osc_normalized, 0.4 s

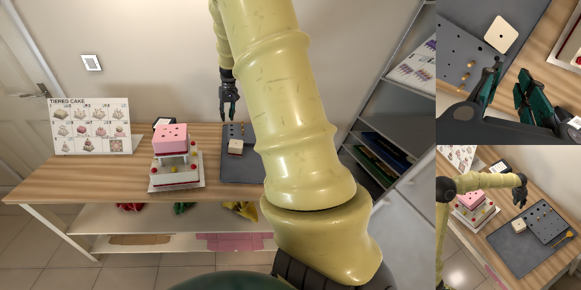R 704 -557 199, 1 1 -100, 44 90 1, 31. Base. Head -37 38. Camera 119 -52 615, 62 -48 -62, -61 -80 0

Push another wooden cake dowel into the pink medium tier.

[-0.038, -0.521, -0.300, 0.002, 0.006, -0.277, 0.45, 0.000, 0.000, 0.000, 0.000, 0.000]
